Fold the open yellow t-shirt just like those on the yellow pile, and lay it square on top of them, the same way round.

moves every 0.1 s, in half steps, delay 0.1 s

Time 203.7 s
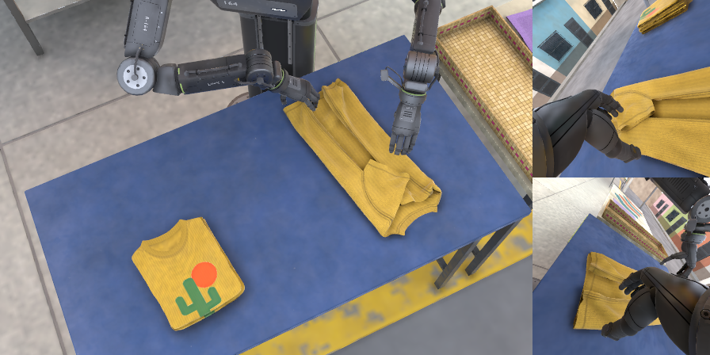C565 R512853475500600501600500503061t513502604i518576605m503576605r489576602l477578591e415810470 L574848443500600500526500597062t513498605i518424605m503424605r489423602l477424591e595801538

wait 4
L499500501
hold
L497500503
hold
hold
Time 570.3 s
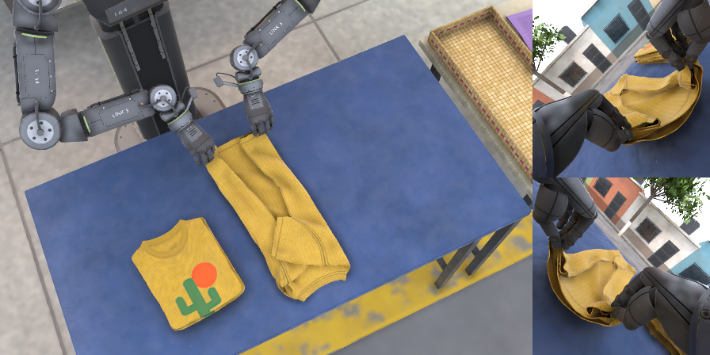C565 R455855435519596481567473431000t510527602i517534602m504535603r489538602l476539592e359811435 L485855452508596474473527592000t513474603i518463604m504467603r489462602l477460592e527795535

R514450469496500496500 L521450473493500499500
R517448466496500496500 L523448472493500499500
R517448466496500496500 L523448469494500497500
R519448465496500496500 L524448468494500497500e511472486
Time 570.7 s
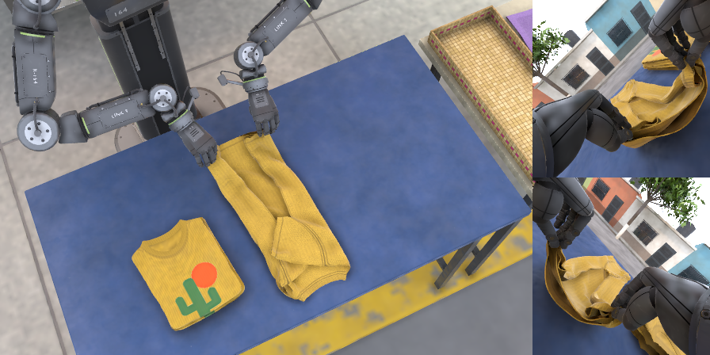C565 R458846430521595479566470431000t510527602i517534602m504535603r489538602l476539592e360808432 L489847447508595471473530591000t513474603i518463604m504467603r489462602l477460592e528791535

R520448463496500496500 L524448465494500497500
R521450462496500496500e517474477 L524450465
R524454462496500496500e519474479 L526452463496500499500
R526458461496500496500e519474479 L527456462494500500500
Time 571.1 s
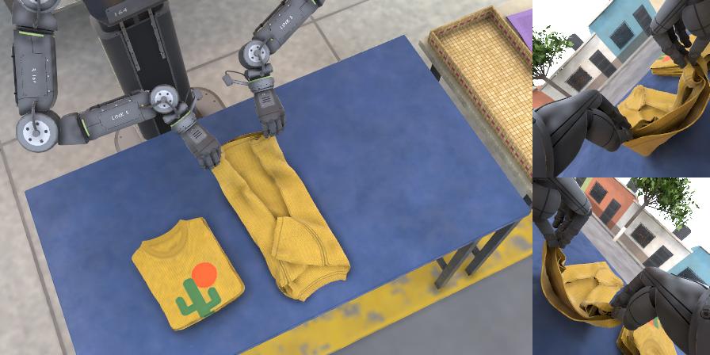C565 R462838423524594477566467432000t510527602i517534602m504535603r489538602l476539592e362805429 L493838441509594468474533591000t513474603i518463604m504467603r489462602l477460592e530787533

R526464458496500496500 L527462459493500499500
R526468458 L529470458
R524476459497500497500 L527476459496500499500
R521482462497500497500 L523482463
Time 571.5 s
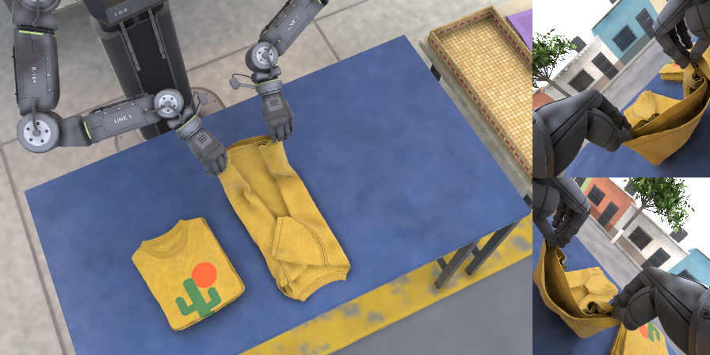C565 R466832416525593475565464433000t510527602i517534602m504535603r489538602l476539592e365801426 L498832433510593465474536590000t513474603i518463604m504467603r489462602l477460592e531783531

R517488469 L519488470
R511492477 L514492477499500499500
R507494487
L501496496
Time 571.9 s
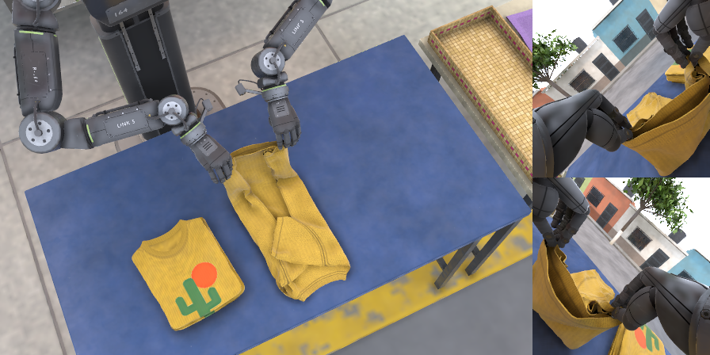C565 R470830410526593474565463433000t510527602i517534602m504535603r489538602l476539592e367799424 L502831428510593465474537589000t513474603i518463604m504467603r489462602l477460592e531782528

hold
hold
L499498501
hold
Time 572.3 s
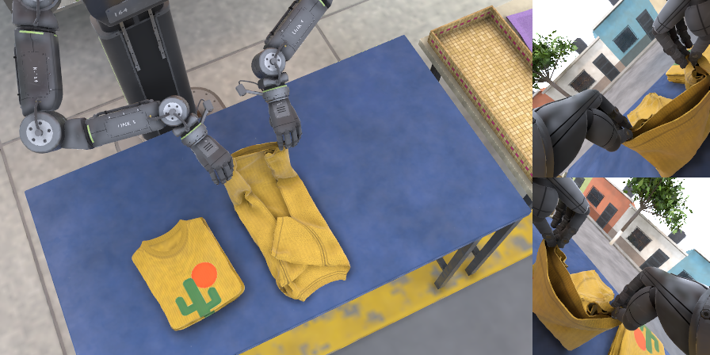C565 R470830410526593474565463433000t510527602i517534602m504535603r489538602l476539592e368799424 L502830428510593464474537589000t513474603i518463604m504467603r489462602l477460592e531782527

hold
B506500500
B516500500
B527499500
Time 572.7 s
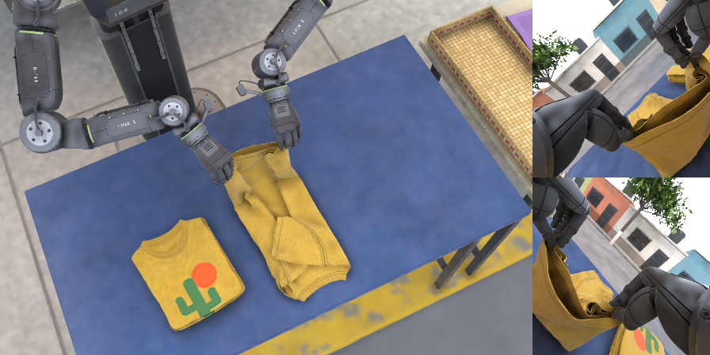C565 R470830409526593474564463433000t510527602i517534602m504535603r489538602l476539592e368799424 L502830427510593464474537589000t513474603i518463604m504467603r489462602l477460592e531782527

B537499500
B545499500
B549499500
B549499500
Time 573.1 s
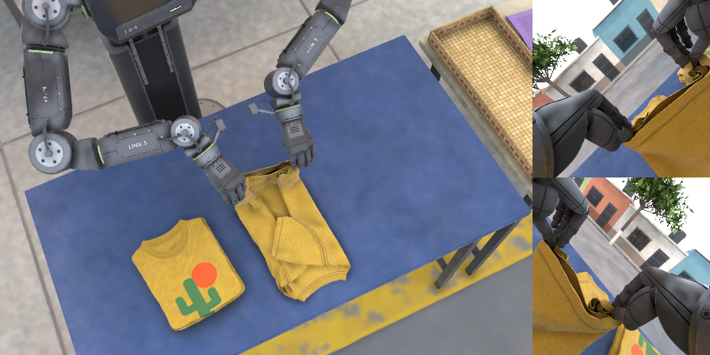C565 R479830394526593474565463433000t510527602i517534602m504535603r489538602l476539592e375799411 L511830412510593464474537589000t513474603i518463604m504467603r489462602l477460592e538782514

B546500500
B540500500
B532499500
B521499500
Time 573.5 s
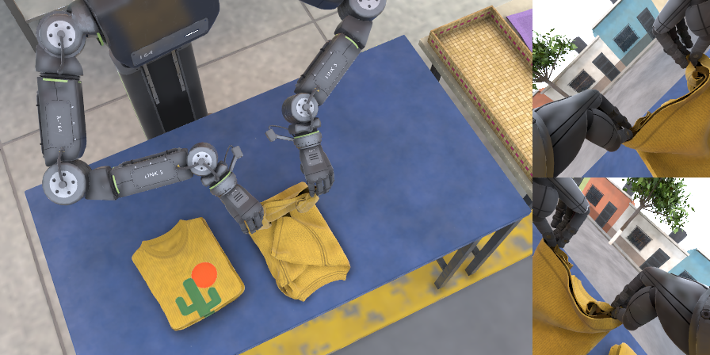C565 R488830377526593474565463433000t510527602i517534602m504535603r489538602l476539592e385799393 L520831395510593465474537589000t513474603i518463604m504467603r489462602l477460592e548782497

B510500500
hold
hold
hold
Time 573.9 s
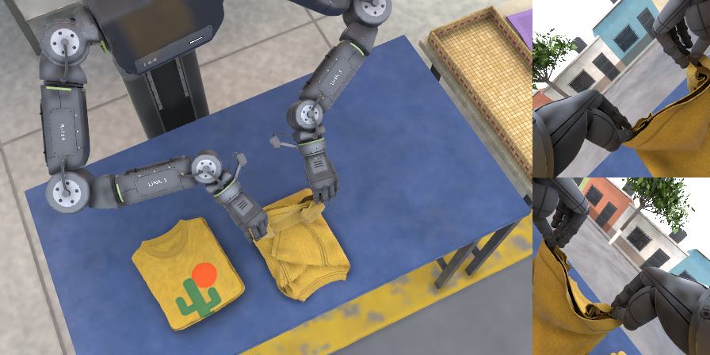C565 R490830374526593474565463433000t510527602i517534602m504535603r489538602l476539592e388799388 L522830392510593464474537589000t513474603i518463604m504467603r489462602l477460592e551782492

hold
hold
hold
hold
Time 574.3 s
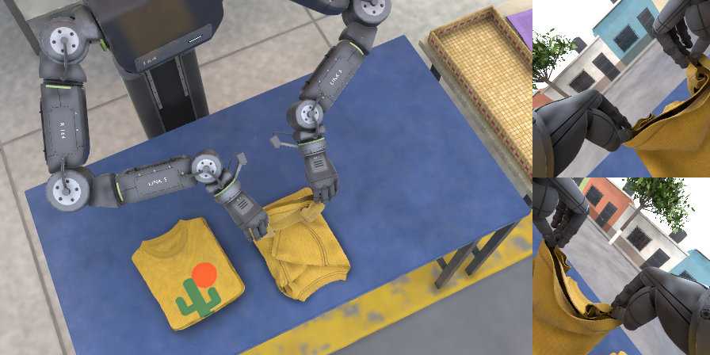C565 R490830374526593474565463433000t510527602i517534602m504535603r489538602l476539592e388799389 L522831392510593465474537589000t513474603i518463604m504467603r489462602l477460592e551782492

hold
hold
R501502496 L501502496
R507506490 L507506490
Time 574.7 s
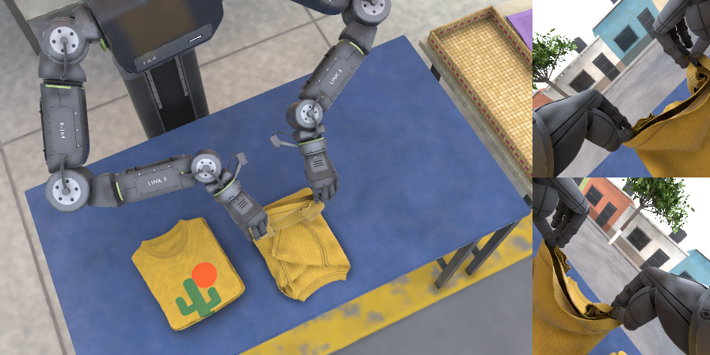C565 R490830374526593474565463433000t510527602i517534602m504535603r489538602l476539592e388799388 L522830392510593464474537589000t513473603i518463604m504467603r489462602l477460592e551782492

R513510482 L513510482
R517514477 L517514477
R521522470 L523520472
R523528466 L524528468
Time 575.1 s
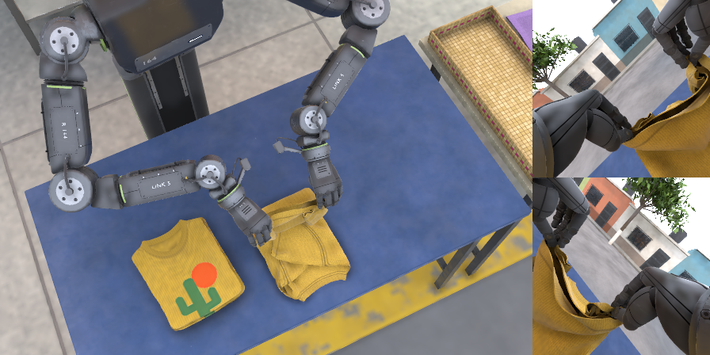C565 R493832371526593474565463433000t510527602i517534602m504535603r489538602l476539592e389799389 L524832389510593464474537589000t513473603i518463604m504467603r489462602l477460592e550783490

R526532463 L526532463
R523534463 L526536463
R521538465500500500500 L523538466
R520540466501500501500 L521538468
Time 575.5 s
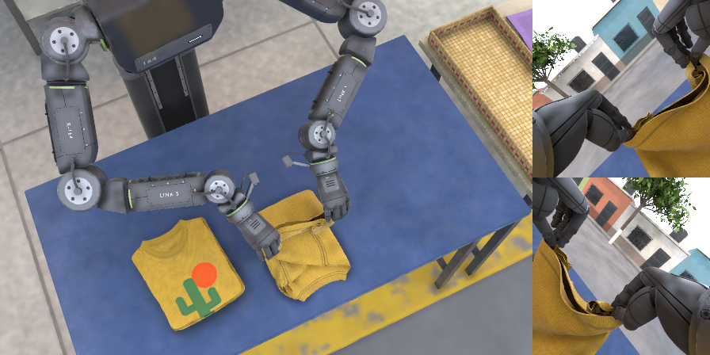C565 R497838364526593474565463433000t510527602i517534602m504535603r489538602l476539592e394800389 L529838382510593465474537589000t513473603i518463604m504467603r489462602l477460592e549785486

R517538472 L517536472501500499500
R514532477e527500504 L514532477e486508472
R509526483 L510528485
R506520489 L506520489500500500500
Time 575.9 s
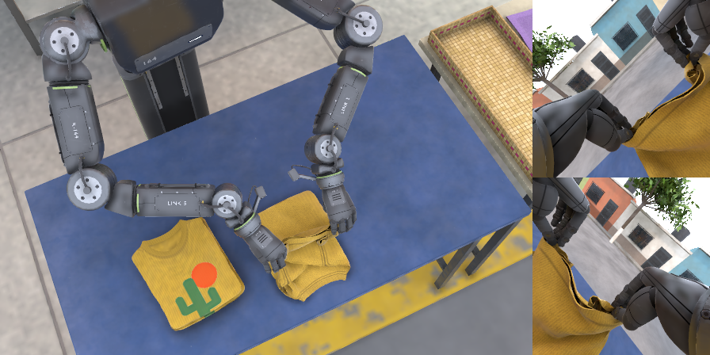C565 R500845359525593475565464433000t510527602i517534602m504535603r489538602l476539592e398801391 L532845377510593465474536590000t513473603i518463604m504467603r489462602l477460592e546788482

R501512493 L503512494
L500504497
hold
hold
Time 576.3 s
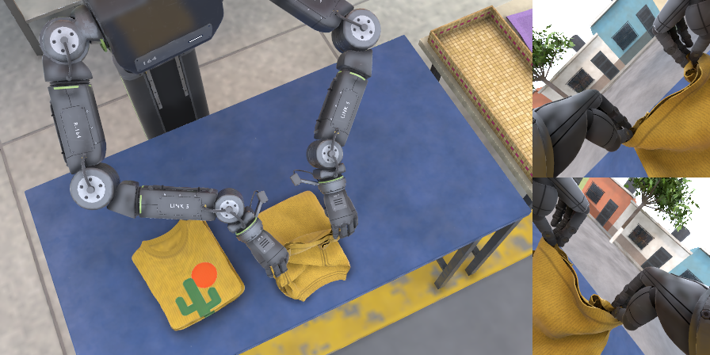C565 R501847358525593475565464433000t510527602i517534602m504535603r489538602l476539592e399801391 L533847376510593465474536590000t513473603i518463604m504467603r489462602l477460592e545789480

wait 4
L497496503
R499498501
Lt505463478
hold
hold
hold
R499496501e504502496 Le501502496
Re501508493 L499496501e506506497
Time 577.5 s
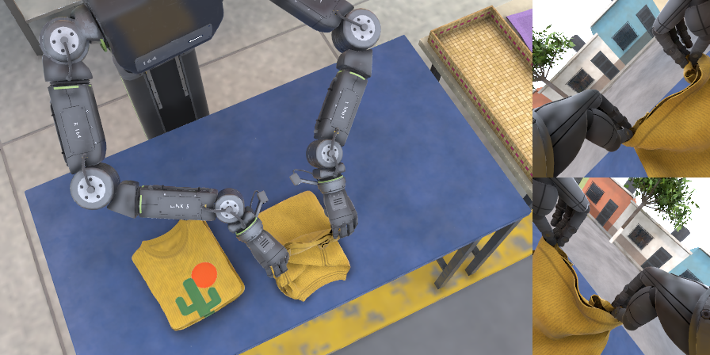C565 R501847358525593475565464433000t510527602i517534602m504535603r489538602l476539592e400801391 L533847376510593465474536590000t513473603i518463604m504467603r489462602l477460592e545789480

Re501514490 Le507510499
Re500520489 Le510514499
Re499524487 Le510518499
Re499526487 L499498501e511522500
